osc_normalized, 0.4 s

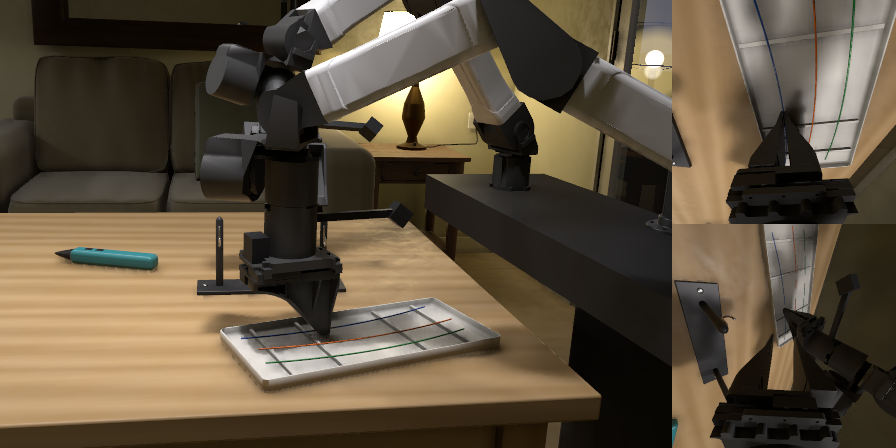R 450 -50 131, 3 67 -74, -2 74 67, 28. L 467 66 16, 0 0 -100, -21 98 0, 2. Camera 645 825 329, -23 -94 -24, -97 23 4

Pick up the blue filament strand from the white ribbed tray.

[0.000, 0.000, 0.000, 0.000, 0.000, 0.000, 0.27, 0.001, -0.001, 0.016, 0.000, 0.000, 0.000, 1.00]
